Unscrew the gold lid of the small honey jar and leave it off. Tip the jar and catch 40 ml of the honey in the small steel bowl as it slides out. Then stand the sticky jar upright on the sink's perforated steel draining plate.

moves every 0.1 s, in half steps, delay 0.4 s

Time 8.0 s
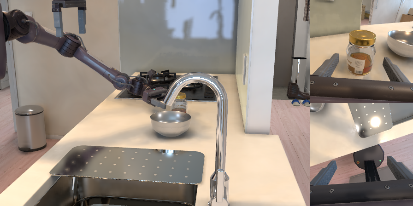C515 R433528565500600500460500408110e363464531 L518609651571520432431500428096e402551692

L501498494500500500460
hold
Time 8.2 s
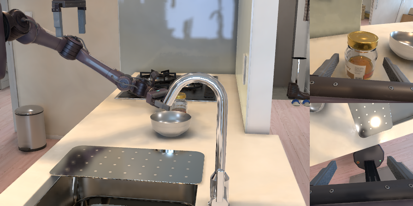C515 R433528565500600500460500408110e363464531 L522610647571520432431500428096e404553689

L496496500500500500460
L496496500500500500469
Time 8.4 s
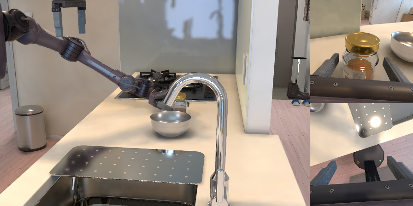C515 R433528565500600500460500408110e363464531 L524610645571521433431500428096e406554687

hold
hold
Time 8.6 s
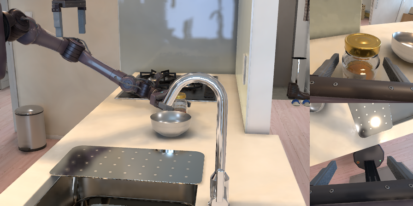C515 R433528565500600500460500408110e363464531 L525611644571521433431500428091e406555686

hold
hold
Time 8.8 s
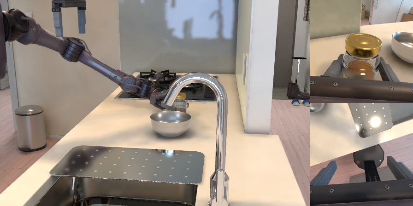C515 R433528565500600500460500408110e363464531 L525610644571521432431500428068e406555686

R496502498500500500470 L489482493
R498508497 L480464486
R500514496500498500500e503502498 L465446477
R499520494502496499500e504502495 L444442466499502498500
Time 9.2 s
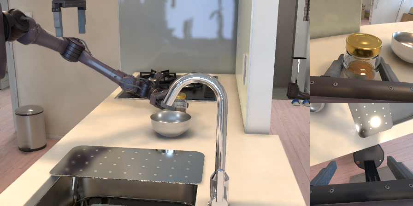C515 R433528565500600500460500408110e363464531 L525610644571521432431500428068e406555686

R502530492502494499500e513510490 L426452452499506498500
R505538490500494500500 L414472440500508500500
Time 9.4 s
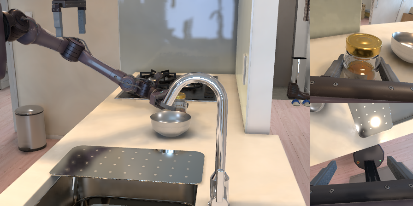C515 R433528565500600500460500408110e363464531 L524610644571521433431500428068e406554687

R510542489499494498500 L411488435500508500500
R511546491499494498500 L410496433499508498500
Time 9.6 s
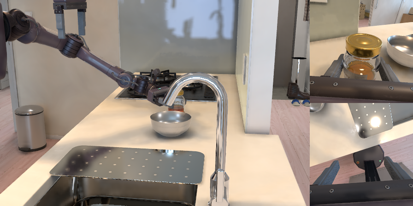C515 R434530565500600500461500408090e363464530 L521605642571521433431500427068e403549691

R508546490500494500500 L412496430499508498500
R510544489500492500500 L416496425500510500500
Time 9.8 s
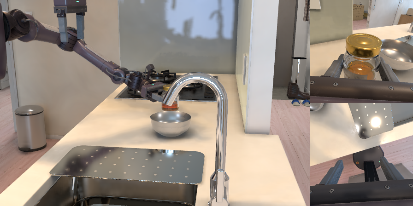C515 R434533564500600500463500407080e364465528 L513600637570521432430500429068e400542696

R510544489502492499500 L422496419500510500500
R508544490502494499500 L427496416499508498500
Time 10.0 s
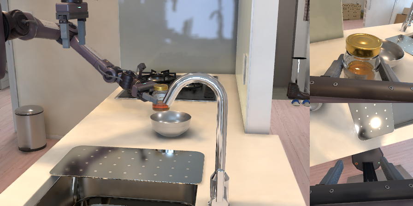C515 R435537563500600500465500406080e366466526 L504599629568522430428500430068e398537698

R510544489500494500500 L431498411500508500500
R510546489499492498500 L435496409500508500500
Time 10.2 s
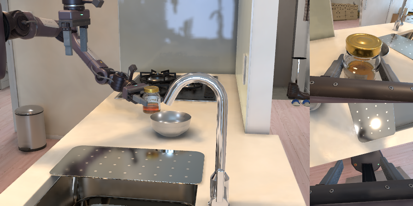C515 R437543562500600500467500406080e368469524 L495599622566521428426500432068e397534699

R509546492499492498500 L436496408500508500500
R508544490500494500500 L438498407500508500500
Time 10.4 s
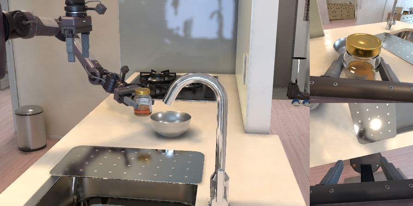C515 R438548561500600500470500405080e370471523 L486598613564521426424500435068e396533700

R510544489500494500500 L440498406500506500500
R510544489502492499500 L442496406497506499500
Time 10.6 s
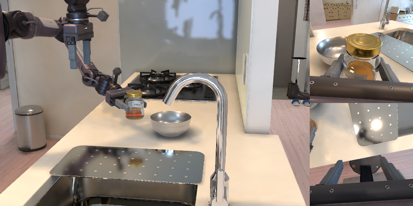C515 R440553560499600500472500404080e372473522 L479599603562521424422500437068e396535699

R510542489502494499500e524536490 L442496406497508499500
R508538490499494498500e525540492 L441496405500508500500
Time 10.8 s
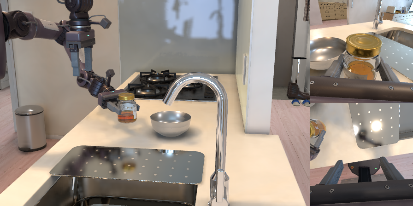C515 R441558559500600500475500403080e374476521 L473598593559521422421500439068e397539698

R505532492 L441496407500508500500
R503524493500496500500 L444496412500508500500
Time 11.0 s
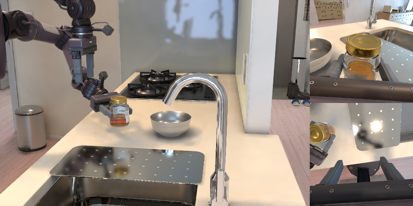C515 R443563558500600500477500403080e376478520 L466599583558521421419500441068e397545696

R500516496 L456498433
R499508498 L470498455500502500500
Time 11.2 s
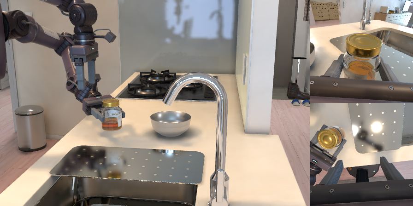C515 R444568557500600501480500402080e379482519 L461599573555521419418500443068e398552693

L483498480
R497500499
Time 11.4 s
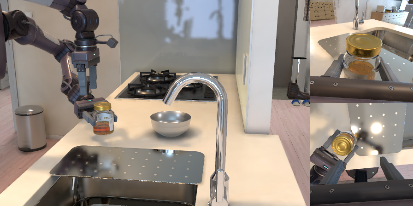C515 R445572556500600500482500402080e381485518 L455599562553521418416500446068e399560689

hold
hold
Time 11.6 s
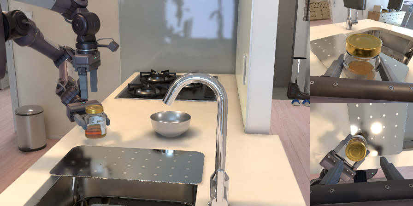C515 R446574556500600500483500401080e381486518 L450598554552521417415500447068e399566684

hold
hold
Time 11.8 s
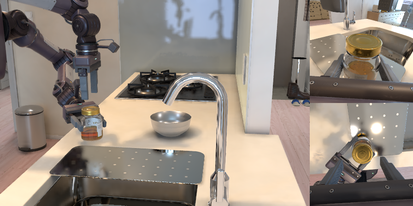C515 R446574556500600500483500401080e382486518 L448599551551521417415500447068e399568682

R494498499
R492496498 L499498498
